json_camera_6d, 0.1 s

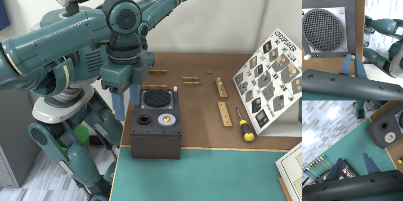R -53 14 589, 0 82 58, 42 -52 74, 56. L -47 -70 992, 0 82 57, -96 -16 24, 13. Base. Camera 656, 0 -82 -57
{"right": {"position": [-0.053, 0.014, 0.589], "rotation": [-0.906, -0.246, 0.345, 0.424, -0.523, 0.739], "gripper": 0.056}, "left": {"position": [-0.047, -0.070, 0.992], "rotation": [-0.289, 0.543, -0.789, -0.957, -0.165, 0.237], "gripper": 0.013}, "base": [0.000, 0.000, 0.000]}

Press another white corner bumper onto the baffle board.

{"right": {"position": [-0.053, 0.014, 0.589], "rotation": [-0.906, -0.246, 0.345, 0.424, -0.523, 0.739], "gripper": 0.056}, "left": {"position": [-0.047, -0.065, 0.995], "rotation": [-0.289, 0.542, -0.789, -0.957, -0.165, 0.237], "gripper": 0.000}, "base": [0.000, 0.000, 0.000]}
